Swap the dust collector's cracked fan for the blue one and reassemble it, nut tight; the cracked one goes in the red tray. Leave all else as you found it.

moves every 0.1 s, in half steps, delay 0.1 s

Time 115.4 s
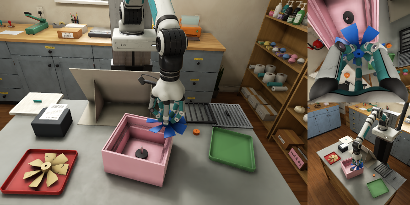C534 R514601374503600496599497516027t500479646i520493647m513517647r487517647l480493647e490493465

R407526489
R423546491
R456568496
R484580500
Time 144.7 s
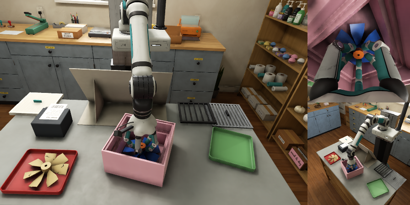C534 R496633371500600500513500599035t500475646i524492646m515521647r486520646l476492647e484511453

R497498503
hold
Rm499499500l501500500
Rt500503501i497501501m497496500r502497501l504501500
Rt500504501i496501501m497495500l505502500
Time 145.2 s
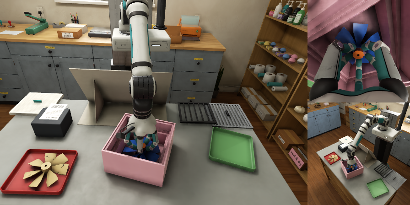C534 R496633371500600500507500600034t500475646i524492646m515520647r486520646l476492647e484511453

R499498501500504500500t500505500m497495500r503496500l505502500
R499498501500510500500t500501499i498501499m499498499r501498499l502501499
R497498503500540500500t500504497i495502496m496495496r503495496l506502496
R497498503499578499500t500505497i492503495m494493495r504493495l509502495
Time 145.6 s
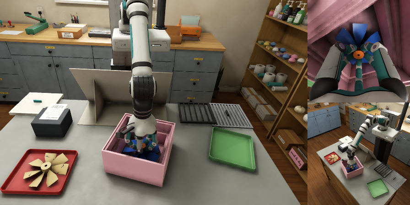C534 R496633371500600500514500599027t500478647i521493647m513517647r488518647l479494647e484511453

R499498501499598499500r504494497
R499496501500602500500t500506498r504494497l509502496
R499496501500604500500t500507497i491503496m493492495r505492496l511502495
R497496503500604500500r505491495l512502494
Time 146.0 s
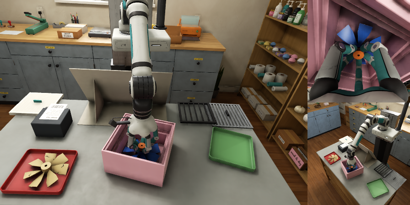C534 R496634371500600500577500564025t500479646i519493646m512516646r488517646l479494646e484511454

R497496503500604500500
R497496503500604500500
R497496503500604500500m493491494
R497496503501604499500
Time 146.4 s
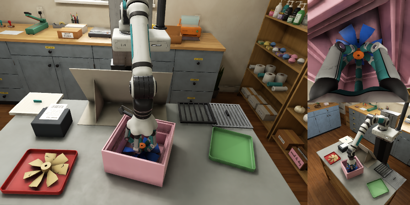C534 R496634371500600500600500490025t500480646i519493646m512516646r488517646l480494646e484511454

R497496503501604499500
R497496503500604500500
R497496503500604500500
R497496503500604500500
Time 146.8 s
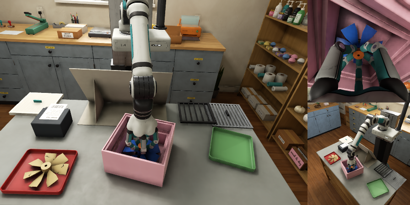C534 R496634371500600500563500422025t500480646i519493646m512516646r488517646l480494646e484511453

R497496503500604500500
R497496503500604500500
R496496504500604500500
R496496504499604499500
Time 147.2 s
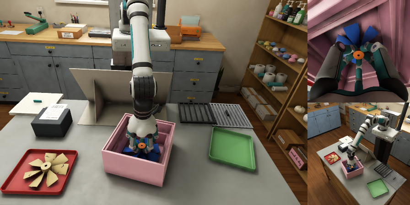C534 R496634371500600500489500401025t500479646i519493646m512516646r488517646l480494646e484511453

R497496503499604499500
R497496503501604499500
R497496503501604499500i491504495l511501494
R497496503500604500500
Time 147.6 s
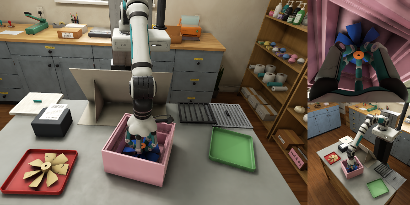C534 R496634371500600500421500438025t500479646i519493646m512516646r489517646l480494646e484511453

R498496504500604500500
R498496504500602500500
R498496504500602500500
R498496504500604500500
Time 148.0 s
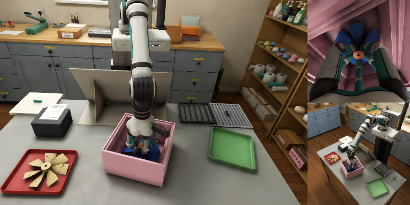C534 R496634371500600500401500512024t500479646i519493646m512516646r489516646l480493646e484511453

R497496503500604500500
R497496503500604500500
R500496503500604500500
R500496503500588500500
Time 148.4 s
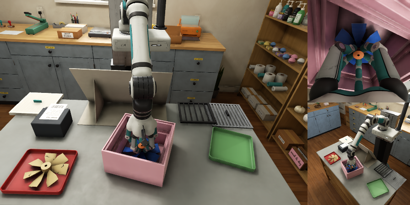C534 R496634371500600500439500579024t500479646i519493646m512516646r488516646l480493646e484511453

R499496501500548500500
hold
Rt500505498i495503498m495495497r502495498l508501497
hold
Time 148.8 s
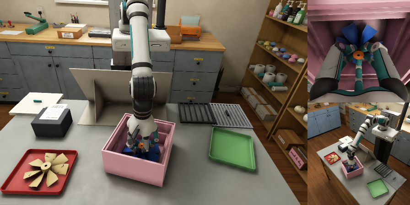C534 R496634371500600500466500594024t500479646i519493646m512516646r488516646l480493646e484511453

hold
Rt500504498i496502498m496495497r502496498l507501497
R497496503500498500500t500502499i498501499m498498499r501498499l503501499
R497496503500494500500t500499500i500499500m501500500r500500499l500500499
R499496501499484499500i501500500r500501500l499500500
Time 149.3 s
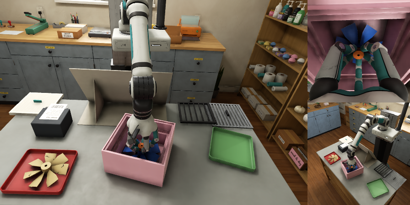C534 R496634371500600500465500594025t500479646i520494646m512516646r488517646l480493646e484511453

R500498503499450499500t500499500i501500500m501501500r500501500
R497498503500414500500t500499500i501500500r500501500l499500500
R499498501500398500500t500498500i502499500m501501500r499502500l498499500
R499498501500396500500l499499500
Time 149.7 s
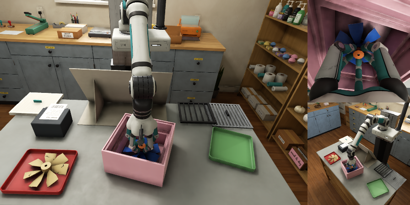C534 R496634371500600500433500574029t500477647i521493646m513518646r487518646l478493646e484511453

R497498503500396500500
R497498503500396500500m501502500r499501500
R499498501500396500500t500499500i501500500l499500500
R500498503500396500500m501502500r499501500
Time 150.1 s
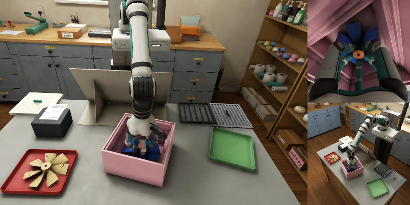C534 R496634371500600500400500505032t500475647i523493646m514519647r486519646l477492646e483511453

R500498503500398500500m501501500
R497498503500398500500
R497498503500396500500i501500500
R499498501500396500500l499500500
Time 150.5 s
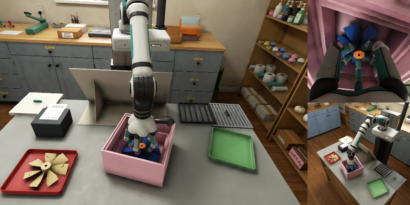C534 R496634371500600500420500440034t500475647i523493646m514520647r485520646l476492646e484511453

R499498501500396500500
R499498501500396500500
R499498501500396500500
R499498501500396500500
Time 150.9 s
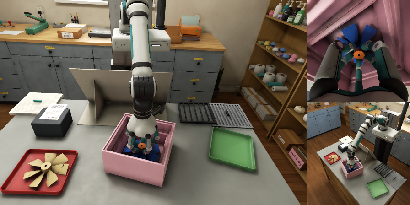C534 R496634371500600500496500400035t500475647i524493646m515521647r485520646l476492646e484511453

R497498503500396500500
R497498503500396500500
R499498501500396500500
R499498501500396500500
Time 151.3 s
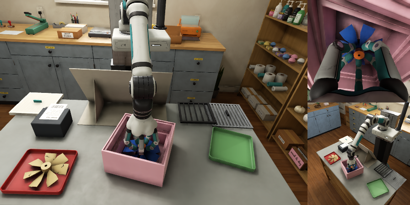C534 R496634371500600500569500427035t500475647i524493646m515521647r485520646l475492646e484511453

R499498501500398500500
R497496503500398500500
R497498503500396500500
R499498501500396500500
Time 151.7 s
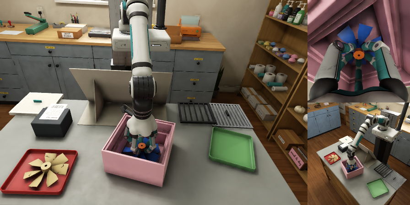C534 R496634371500600500600500497035t500475647i524493646m515521647r485520646l475492646e484511453

R499498501500396500500
R500498503499396499500
R500498503499396499500
R497496503500396500500
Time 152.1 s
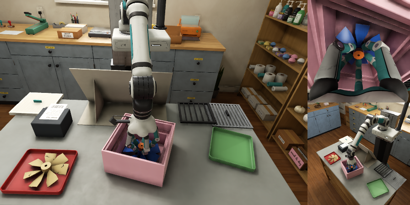C534 R496634371500600500572500570035t500475647i524493646m515521647r485520646l475492646e484511453

R497498503500398500500
R499498501500424500500
R499498501500466500500
hold
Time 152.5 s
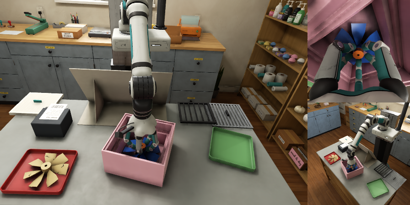C534 R496634371500600500509500600035t500475647i524493646m515521647r485520646l475492646e484511453

hold
Rt500502500i498500500m499498500r501499500l501501500
R499498501499502499500t500505500i495501500m497496500r502497500l504502500
R499498501499506499500t500505500
R497498503500516500500t500505500i495501500m497496500r502497500l504501500
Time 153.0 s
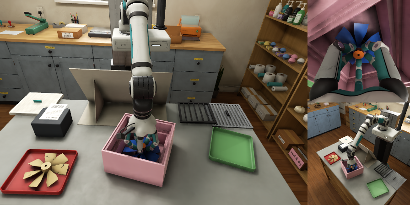C534 R496634371500600500506500600033t500476647i524493646m514520647r485520646l476492646e484511453

R497498503500550500500t500500499m500499500r503497500l504501500
R497498503500586500500t500504498i496502498m497496498r502497499l504501498
R497498503500602500500t500507496i492504495m494492495r504494496l508502495
R499498501500604500500t500510496i489505493m492490493r506491494l512503493
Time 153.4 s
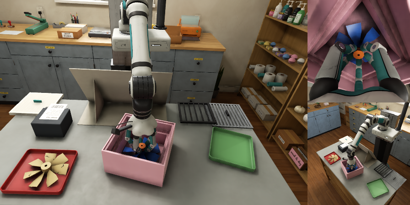C534 R496633371500600500542500591027t500478647i520493647m513517647r488517647l479494647e483511453

R499498501500604500500t500508496i490505494l512502494
R499496501500604500500
R499496501500604500500r505491495
R499496501500604500500
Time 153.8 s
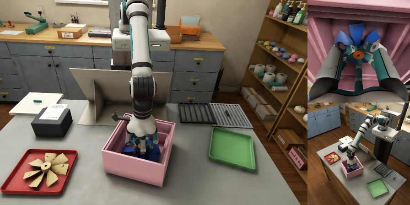C534 R496634371500600500594500533025t500480646i519493646m512516646r488517646l479494646e484511453

R497496503500604500500
R497496503500604500500
R497496503501604499500
R497496503500604497500
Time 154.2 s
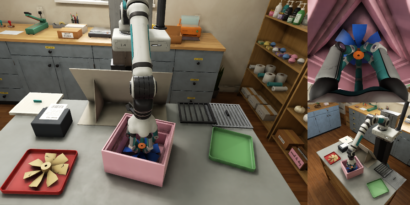C534 R496634371500600500590500456025t500480646i519494646m512516646r488517646l480494646e484511454

R497496503500604500500
R497496503500604500500
R497496503500604500500
R497496503500604500500
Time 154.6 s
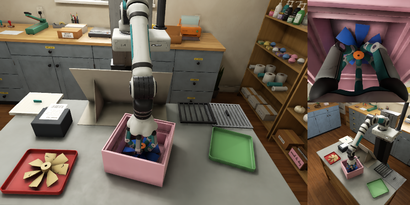C534 R496634371500600500532500405025t500480646i519494646m512517646r488517646l480494646e484511453

R497496503500604500500
R497496503500604500500
R497496503500604500500i491505495r504490495l511500495
R497496503500604500500
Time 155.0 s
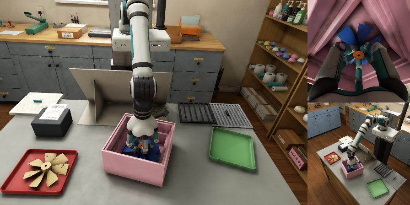C534 R496634371500600500455500411025t500480646i519494646m512517646r488517646l480494646e484511453

R497496503499604499500
R496496504499604499500
R497496503500604500500
R497496503501604499500
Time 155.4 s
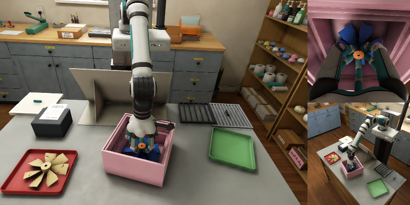C534 R496634371500600500405500469025t500480646i519494646m512516646r488516646l480493646e484511453

R498496504500604500500
R498496504500604500500
R498496504500602500500
R497496503500602500500r505492495l510503495
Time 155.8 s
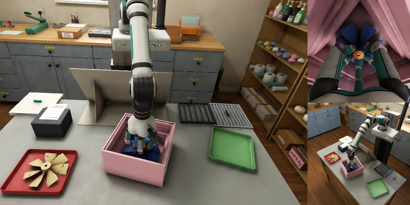C534 R496634371500600500411500546025t500480646i519494646m512516646r488516646l480493646e484511453

R497496503500604500500
R497496503500578500500
R498496504500534500500
Rt500506497i492505496m495493496r504493496l509501496
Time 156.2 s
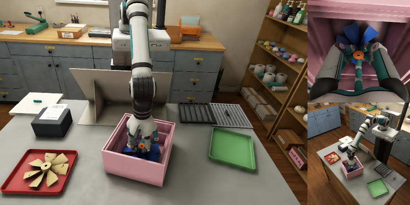C534 R496634371500600500462500593025t500480646i519494646m512516646r488516646l480494646e484511453

Rt500507497i491505495m494492495r505492495l510502495
hold
Rt500504499i495503498m497496498r502496498l505501498
R499496501500498500500t500500499i500501500m500501500r500500501l500501500
R499496501500494500500t500499500i501500500r500501500l499500500
R497498503500490500500m501501500r500501500
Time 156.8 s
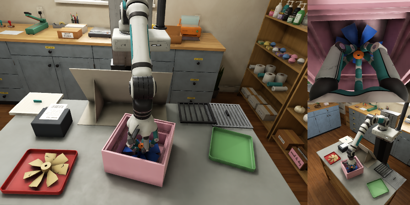C534 R496634371500600500465500594026t500479647i520493646m512517646r487517646l479494646e484511453

R497498503500466500500t500499499i501500499r500501499l499500499
R499498501500428500500t500499500i502500500m501501500r499501500l499499500
R500498503500406500500t500498500i502499500m501501500r499502500l498499500
R500498503500400500500
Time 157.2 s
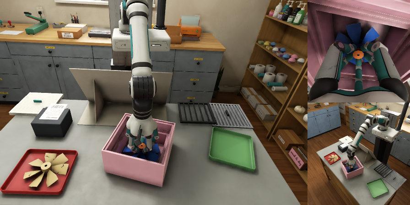C534 R496634371500600500440500580029t500477646i521493646m513518646r487518646l478493646e484511453

R499498501500400500500t500499500r500500499l500500499
R499498501500400500500i501500500m501501500r499500500l500501500
R497498503500398500500t500499500i502500500m501502500r499501500l500500501
R497498503500398500500r499502501l499500501
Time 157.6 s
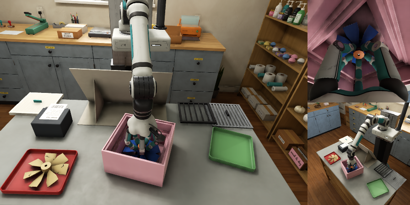C534 R496634371500600500401500516031t500476646i523492646m513519646r486519646l477493646e484511453

R499498501500400500500m501501500
R499498501500400500500
R499498501500400500500
R497498503501400499500
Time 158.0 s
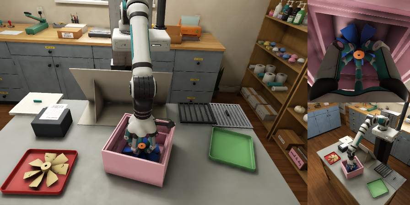C534 R496634371500600500418500443034t500475646i524492646m515520646r485520646l476493647e484511453

R497498503501398499500
R499498501500398500500
R499498501499400499500
R499498501500400500500
